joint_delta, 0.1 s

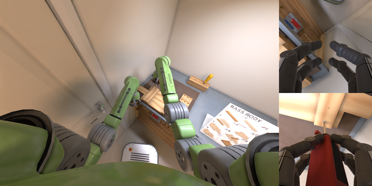R joints -12 15 54 39 33 -115 -25, 647 -98 174, 26 -4 -97, 26 96 3, 10, tips 20 -10 143, 18 16 145, -18 26 145, -18 -21 145. L joints -17 -31 88 45 46 -128 -10, 443 85 120, 0 -1 -100, -30 95 -1, 13, tips 18 15 147, 18 -15 147, -18 -14 147, -18 14 147. Torso joints 809. Base. Camera 99 8 794, 55 5 -83, 10 -100 0

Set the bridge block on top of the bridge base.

R502514479477500503510490t499524486i500460474m502456477r502543475 L500505499496501499500501t500500500i500500500m500500500r500500500 T499 B500500500
